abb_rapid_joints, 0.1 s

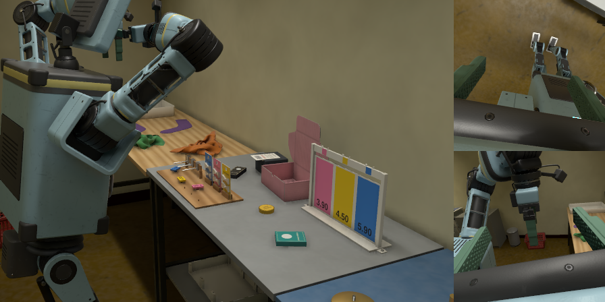R joints 150 37 -103 122 66 14 62, 277 74 654, -3 100 4, 100 2 9, 110. L joints 2 137 51 109 -33 101 -130, 270 247 556, 0 0 -100, 0 -100 0, 110. Torso joints 509. Base. Camera -457 -1475 747, 56 78 -28, 81 -58 0
T_ROB_R: MoveAbsJ [149.5,37.4,-102.8,121.7,65.8,14.3,61.8], vmax, fine, tool0;
T_ROB_R: g_MoveTo 110.0;
T_ROB_L: MoveAbsJ [1.8,136.5,50.6,108.9,-33.2,100.6,-130.0], vmax, fine, tool0;
T_ROB_L: g_MoveTo 110.0;
Set_torso [508.7];
Set_base [0.0,0.0,0.0];

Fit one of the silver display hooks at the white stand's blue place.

T_ROB_R: MoveAbsJ [150.1,38.6,-103.4,122.3,71.7,11.8,65.8], vmax, fine, tool0;
